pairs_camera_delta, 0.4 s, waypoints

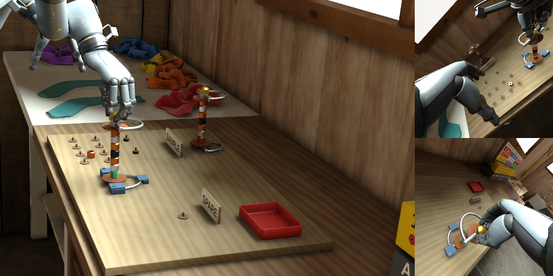R -201 -57 1517, -8 95 31, 74 26 -62, 21, tips 17 27 124, 25 66 125, 6 64 125, -13 41 67. L -365 -177 1687, -7 95 31, -97 0 -24, 96, tips 17 13 122, 29 -106 123, 6 -107 125, -18 -107 121. Base. Camera 630, 7 -95 -32

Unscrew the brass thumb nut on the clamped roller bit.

R: position x=-2 y=+1 z=-1 rotation rx=+3.6 ry=-45.2 rz=-14.6 grip=-18 thumb thumb_x=+1 thumb_y=+13 thumb_z=-4 index index_x=+0 index_y=-7 index_z=-2 middle middle_x=+0 middle_y=-8 middle_z=-3 ring ring_x=+0 ring_y=+0 ring_z=-5 | L: position x=+0 y=+0 z=+0 | base forward=+0 left=+0 turn_left=+0.0
